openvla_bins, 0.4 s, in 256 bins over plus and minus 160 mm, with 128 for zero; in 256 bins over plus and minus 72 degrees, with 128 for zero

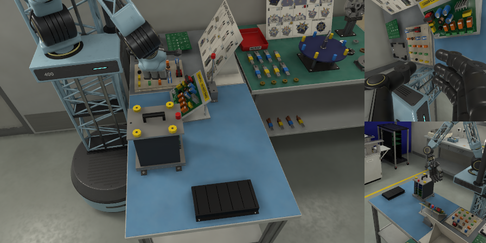R -94 -223 1030, 7 3 100, -3 100 -3, 34, tips 0 -30 176, 30 28 178, 0 28 179, -30 28 178. Base. Camera 928, -4 -66 -75

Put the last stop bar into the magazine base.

184 94 153 103 107 98 57 128 128 128 128 128 128 128 128 128 128 128 128 128 128 128
